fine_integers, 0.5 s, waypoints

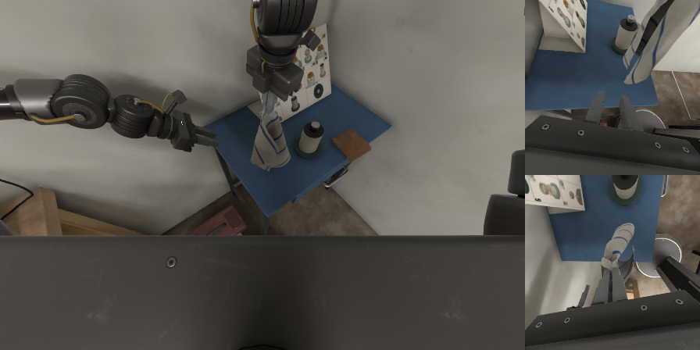R 475 -15 1130, 12 8 -99, -68 -72 -14, 3. L 476 155 1004, 26 -68 -68, -92 -38 3, 28. Base. Head 0 62. Camera 114 0 1441, 47 0 -88, 0 -100 0
47515,-1475,113042,-28032,11174,-1272,289,47559,15482,100380,21071,-13873,8873,2762,0,0,0,-9,10807

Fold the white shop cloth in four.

48698,-1428,116002,-26306,14662,-1031,342,46002,14765,101245,18292,-15025,9391,2762,2,0,-3,-4,10804
